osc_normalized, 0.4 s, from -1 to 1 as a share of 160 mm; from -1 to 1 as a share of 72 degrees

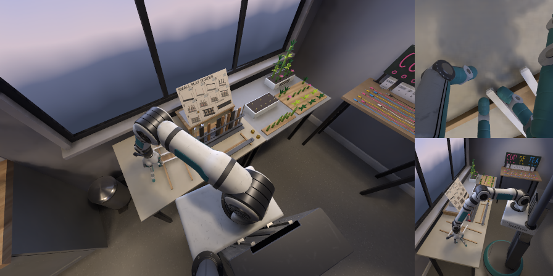R 546 309 30, 0 0 -100, 2 -100 0, 42, tips 0 -29 147, 112 -36 130, 17 24 147, -17 24 147, -112 -36 130. Base. Camera 8 161 1015, 50 -23 -83, -41 -91 0

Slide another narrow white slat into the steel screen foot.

[-0.001, -0.002, -0.040, 0.000, 0.000, 0.000, 0.68, 0.000, 0.051, 0.000, 0.000, 0.000, 0.000, -0.031, -0.042, 0.001, 0.026, -0.038, 0.001, 0.000, 0.000, 0.000, 0.000, 0.000, 0.000]
